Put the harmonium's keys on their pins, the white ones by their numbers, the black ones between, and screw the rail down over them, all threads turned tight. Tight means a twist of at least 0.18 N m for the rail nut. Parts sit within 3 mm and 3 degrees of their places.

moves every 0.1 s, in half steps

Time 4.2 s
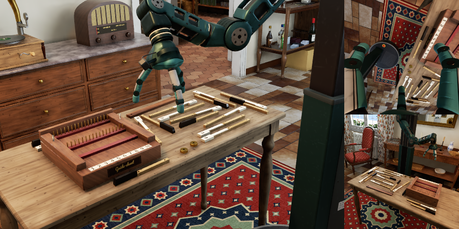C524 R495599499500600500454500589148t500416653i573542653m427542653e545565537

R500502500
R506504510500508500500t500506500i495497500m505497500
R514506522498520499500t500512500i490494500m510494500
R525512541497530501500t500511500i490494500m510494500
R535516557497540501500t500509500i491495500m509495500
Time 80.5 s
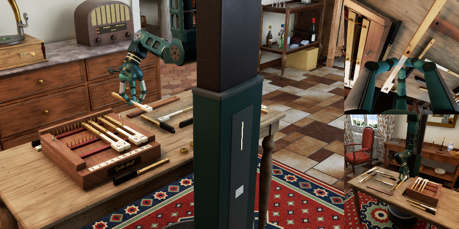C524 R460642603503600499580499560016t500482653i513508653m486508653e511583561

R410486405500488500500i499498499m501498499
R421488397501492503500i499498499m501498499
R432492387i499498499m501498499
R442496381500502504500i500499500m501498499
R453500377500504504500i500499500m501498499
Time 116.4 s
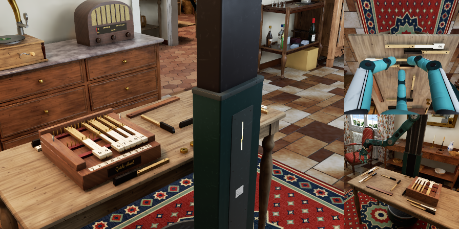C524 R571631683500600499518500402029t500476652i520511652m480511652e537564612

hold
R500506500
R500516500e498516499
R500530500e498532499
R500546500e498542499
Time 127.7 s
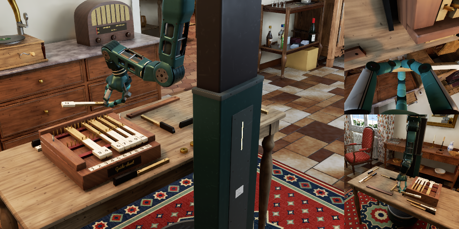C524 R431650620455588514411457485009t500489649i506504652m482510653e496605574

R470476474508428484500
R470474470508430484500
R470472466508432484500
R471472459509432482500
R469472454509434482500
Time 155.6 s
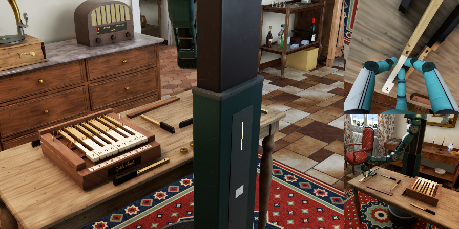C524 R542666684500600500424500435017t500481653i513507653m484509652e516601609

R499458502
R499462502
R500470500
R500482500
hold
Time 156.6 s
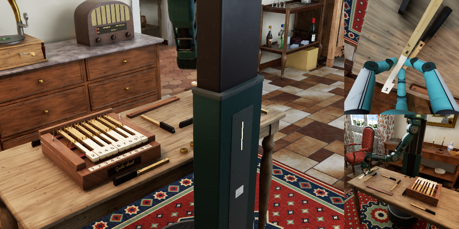C524 R541657684500600500422500438017t500481653i512507653m485509652e515602608

R460496492501530498500
R444496486500538500500
R430496484500546500500
R418498480500552500500
R415500479500556504500
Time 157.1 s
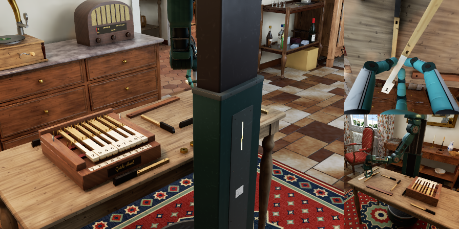C524 R524656680501600500404501473017t500481653i512507653m485509652e508602609

R415502474502556510500
R417502473504556515500
R421504471507554521500
R426506469509552527500
R430506466513550533500
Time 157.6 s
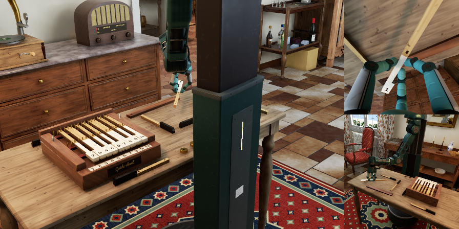C524 R502656673485598511404483521017t500481653i512507653m485509652e502603606

R434506466516550536500
R439508461517550539500
R442508459517550539500
R443508457517552535500
R439506455514554531500
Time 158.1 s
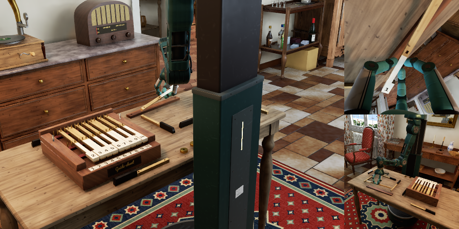C524 R487657665467588535429452552017t500481653i512507653m485509652e504610589

R440504453509558527500
R441502452502560523500
R441502452497560521500
R441500452493560519500
R441500452487560518500
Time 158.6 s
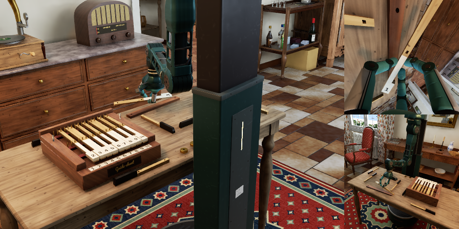C524 R471657652475580554476441577017t500481653i512507653m485509652e504613574

R441500452481560517500
R443498452477558516500
R445494453475556515500
R445490453471554515500
R446484452467552513500
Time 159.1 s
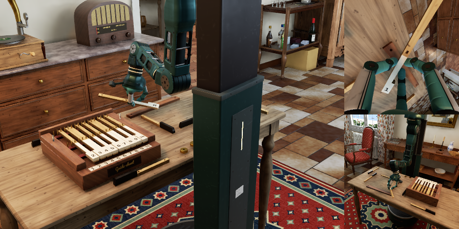C524 R454655638491590543533462586017t500481653i512507653m485509652e502613575

R446480447463548511500
R447476443463546509500
R447470439462542506500
R448464433465538503500
R450458425467534500500
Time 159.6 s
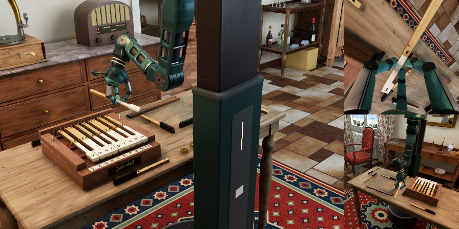C524 R440647621497599515566491575017t500481653i512507653m485509652e496611579

R453458413472530498500
R456458403478526496500
R459466391484522497500
R463476384490516497500
R466486377494510499500
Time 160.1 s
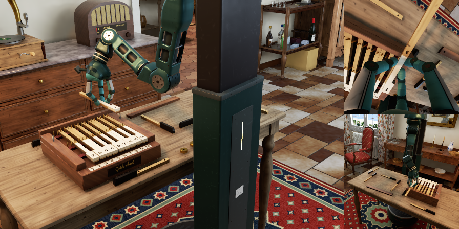C524 R430638596501600500579499562017t500481653i512507653m485509652e492611576

R470492374497508501500
R473498372
R474502370502502501500
R476506371
R478508371
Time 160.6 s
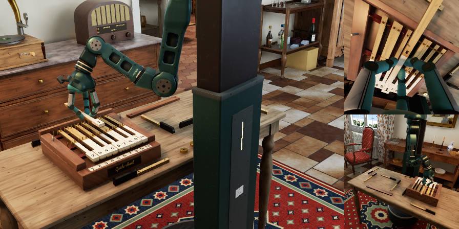C524 R421637559501600501581499559017t500481653i512507653m485509652e493612568

R479512374
R479514379
R482518396496498503500
R486524418
R492532447
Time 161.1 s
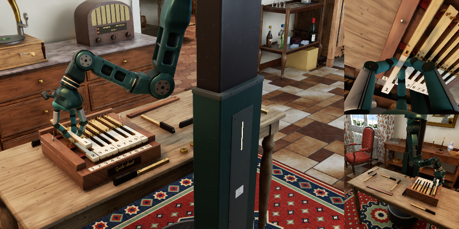C524 R416640533500600500580500560017t500481653i512507653m485509652e488611561

R496536476
R500530496
R501518503
hold
hold
hold
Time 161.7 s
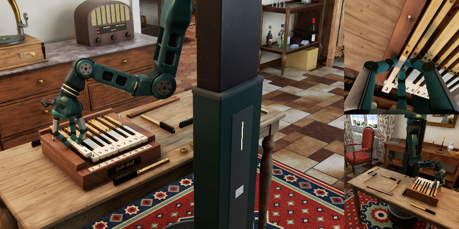C524 R416646530500600499580501560017t500481653i512507652m485509652e489611561

Rt500504498i500499499m500498499
Ri500499499m500498499
R499500502i499499499m500498499
Ri499499500m501498500
Ri499499500m501498500
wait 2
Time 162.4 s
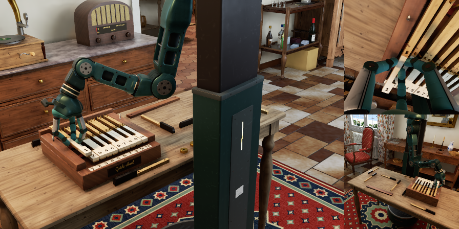C524 R416646530500600499580501560017t500482653i512507652m485509652e489611561

R500502500498500504500
R501502498497500505500
R501506498
R501508498497500501500
R500510500
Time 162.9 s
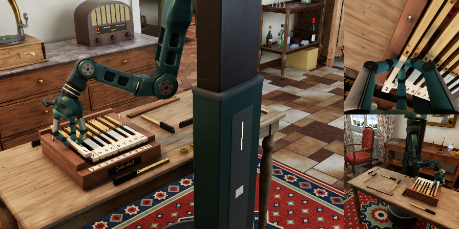C524 R416646529498600497580504560017t500481653i512507652m485509652e491611561

R500510500
R500514500
R500516500
hold
hold
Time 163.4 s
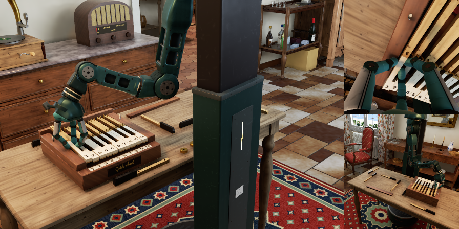C524 R416649529498600497580504560017t500482653i512507652m485509652e492611562

hold
hold
R501504498
R501504498499500497500
R500502500498500495500
R500504500496500494500
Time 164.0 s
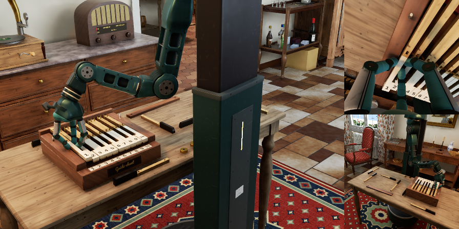C524 R416649529500600496580503560017t500482653i512507652m485509652e491611561

R499504502496500494500
R499504502496498494500
R499504502496498494500
hold
hold
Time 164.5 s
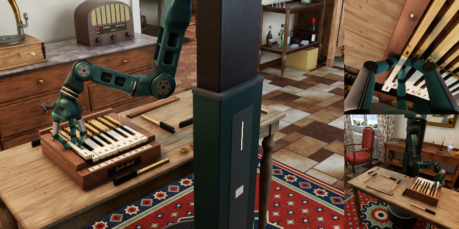C524 R416649529504600493580501560017t500482652i512507652m485509652e489611561

R500504500501500498500t500502499m500499499
Rt500501500i500499500m500499500
Rt500499500i501500500m499500500
Ri501501500m499501500
Rt500498500i502501500m498501500
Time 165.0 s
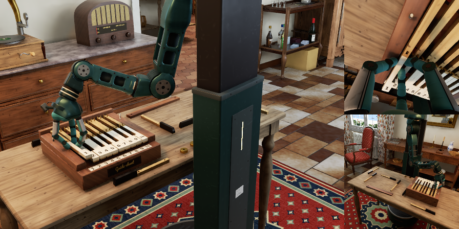C524 R416649529504600493580501560019t500481652i513508653m484509652e488611561

Rt500497500i503502500m497502500
Rt500494500i504503500m496503500
Rm496502500
Rt500494501i502501500m499501500
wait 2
Rt500497501
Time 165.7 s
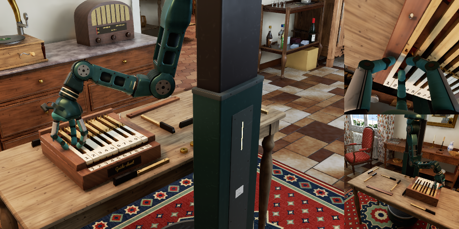C524 R416649529504600493580501560029t500475652i518510653m480511652e488611561

R500502500
R500500500
R500498500t500499501
R500490500t500501500
R497478501t500503500i503502500
R492462507502502501500t500503500
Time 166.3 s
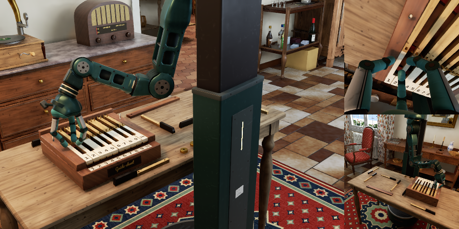C524 R416646529504600493580501560029t500474653i518510653m480511652e488611561

R484452519504506502500i502501500
R462458546505514503500m499500501
R440470573507520503500
R428480589507524503500
R424486597505524503500
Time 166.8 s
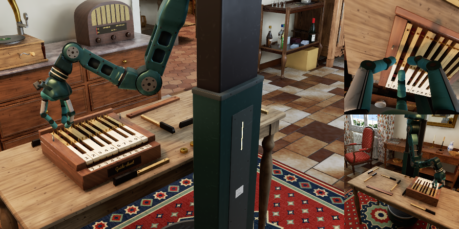C524 R403636546501600498588500547030t500476653i520512653m480512653e478608562

R422494598504524500500
R422502598503524499500
R424516597502524501500
R429532592500524500500
R437554580500520500500
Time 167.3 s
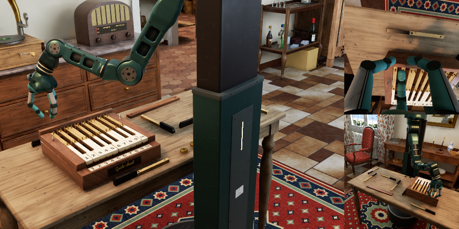C524 R383640572502600498596498526030t500476653i520512653m480512653e464601570

R447572568503518504500
R461576552505514504500
R472568535503510504500
R484556519503506504500
R493544505
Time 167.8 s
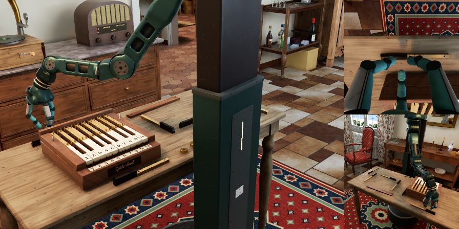C524 R376656583501600500599499517030t500476653i520512653m480512653e458597575

R498526499
R498510499499500502500
hold
hold
R504518497
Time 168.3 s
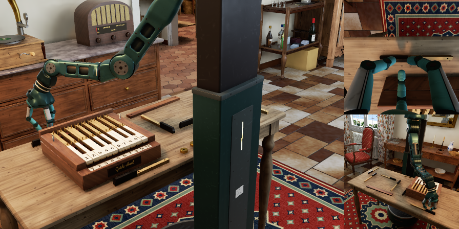C524 R375658583500600500599500517030t500476653i520512653m480512653e458597575

R504534497
R502540496
R498534499
R500526500
R500520500
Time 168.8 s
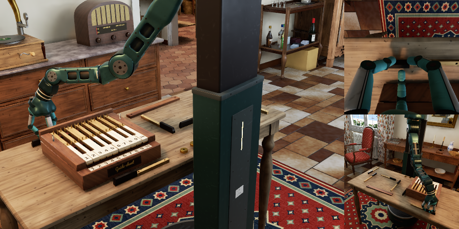C524 R376666582500600500599500517030t500476653i520512653m480512653e457596575

R500512500
hold
hold
Rt500504500i497498500m503498500
Rt500506500i495497500m505497500
Rt500506500m505497500
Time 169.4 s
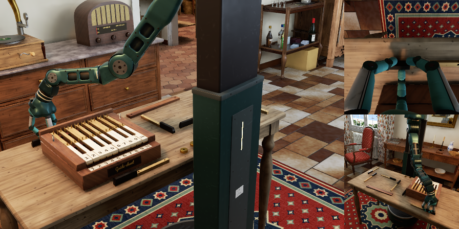C524 R376667582500600500599500517025t500480653i518510653m482510653e457596575

Rt500506500i495497500m505497500
Rt500506500i495497500m505497500
Rt500507499m501499499
Rt500507499i495497499
Rt500507499i494497499
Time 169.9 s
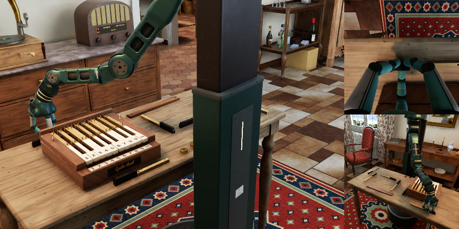C524 R376667582500600500599500517013t500489653i511507653m483510653e457596575

Rt500501499i495497499
Ri495497500
Ri495497499m502499499
Rt500501500i498499499m503498499
Rt500505498i495497496m507496496
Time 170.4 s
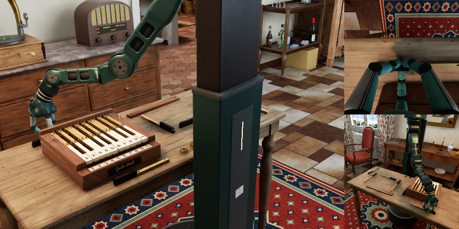C524 R376667582500600500599500517011t500489652i508505653m482510653e457596575

Ri494497496m508495496
hold
R500498500
R500490500
R500478500
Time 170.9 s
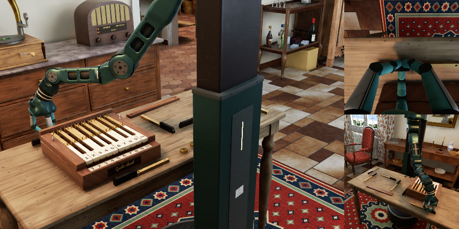C524 R376666582500600500599500517008t500491652i507504652m483510653e457597575

R499468502
R499462502
R499460502
R498466499
R500476500
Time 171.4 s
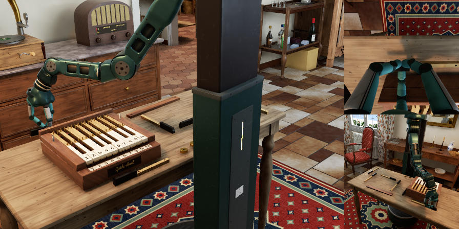C524 R376656582500600500599500517008t500491652i507504652m483510653e458597575

R500488500
R500498500
hold
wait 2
R505482489500496500500
R512460479500490500500
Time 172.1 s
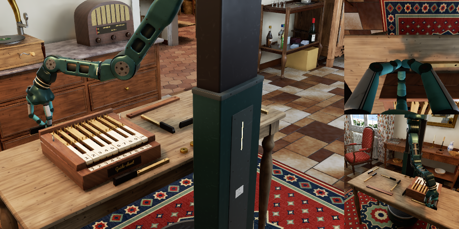C524 R376653581500600500598500518008t500491652i507504652m483510653e459598574

R525442463500482500500
R533434449499476497500
R545436435499468497500
R552448425501458498500
R557464423500450500500
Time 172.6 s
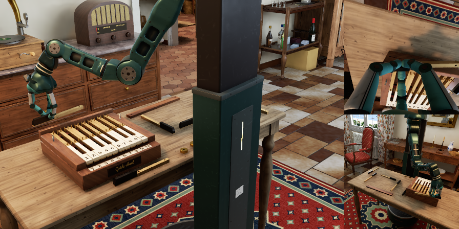C524 R384639569500600500593500538008t500491652i507504652m483510653e464601570

R558476426500444500500
R557488428498440499500
R555496431499438497500
R554502435499436497500
R550504438499436497500
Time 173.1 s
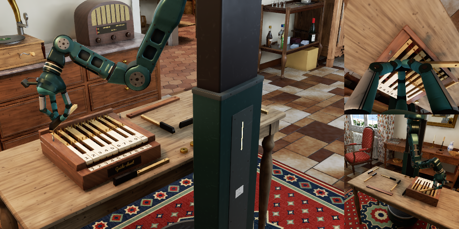C524 R400633548500600501556500583008t500491652i507504652m483510653e470605565

R550508442499434497500
R548512446502434496500
R544514450504434495500
R538514454504438495500
R529518463504448495500
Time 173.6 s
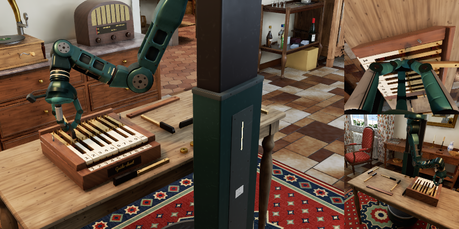C524 R412636534501600504500496600008t500491652i507504652m483510653e471605560

R521524475505462494500
R512532488504480495500
R504536495501492498500
R500526500
hold
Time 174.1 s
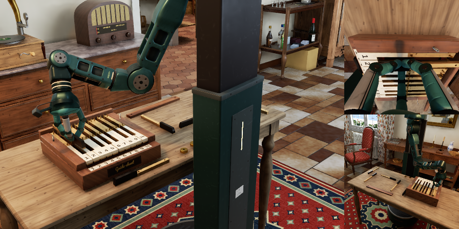C524 R415643530503600507481494598008t500491652i507504652m483510653e471605558

hold
R500502500
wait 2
R500504500499502502500
hold
R503506499501502503500
